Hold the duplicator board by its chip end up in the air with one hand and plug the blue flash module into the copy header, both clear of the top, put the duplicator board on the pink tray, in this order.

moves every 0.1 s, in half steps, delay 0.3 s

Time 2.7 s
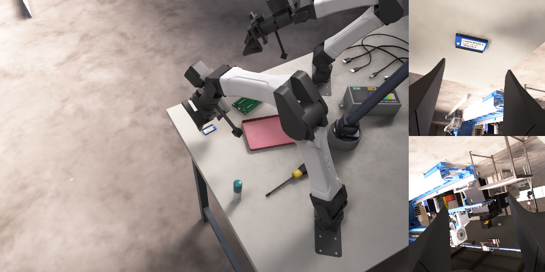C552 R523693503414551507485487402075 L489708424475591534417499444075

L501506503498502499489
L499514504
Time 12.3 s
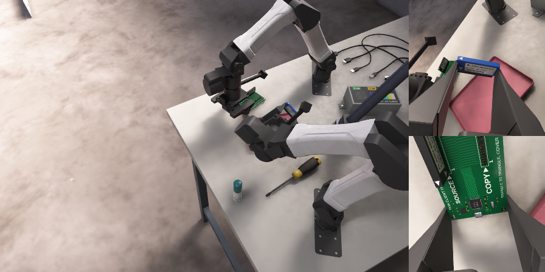C552 R519720452503600497561496421069 L551680412532536588565559452046

R475436497499534519500
R475450497500538517500
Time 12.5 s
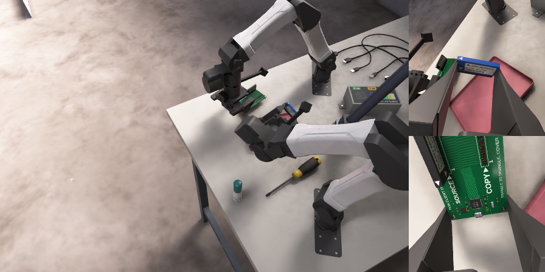C552 R519716452503600498558497419069 L551680412532536588565559452046

R477456499500538515500
R477458499500540515500
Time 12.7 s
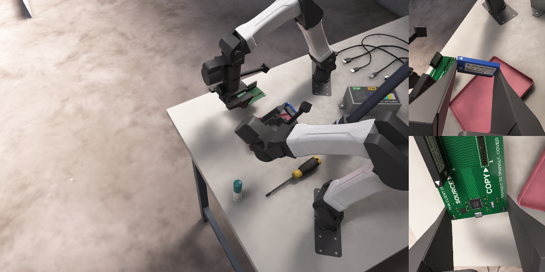C552 R517709451496600497550500413069 L551680412532536588565559452046

R476456501500540517500
R475456498500540517500
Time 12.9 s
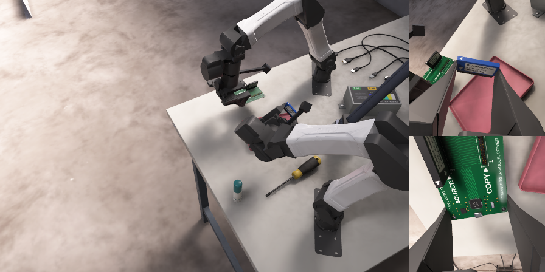C552 R515706450492600498539502408069 L551680412532536588565559452046

R475456498498540516500 L500498500
R475458498498538516500 L484500507498498495500
